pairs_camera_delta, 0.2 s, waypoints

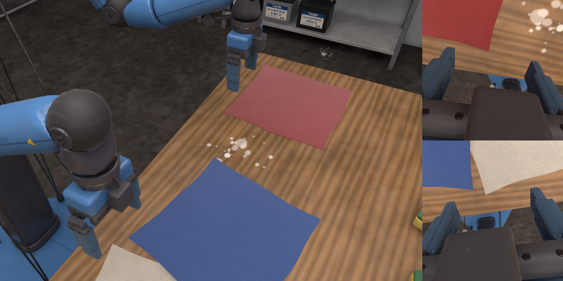R -159 136 617, 0 72 69, -46 61 -64, 94. L 76 -161 925, 0 72 69, -46 61 -64, 94. Camera 667, 0 -72 -69

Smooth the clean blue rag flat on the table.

R: position x=+0 y=+0 z=+0 grip=-22 | L: position x=+0 y=+0 z=+0 grip=-22
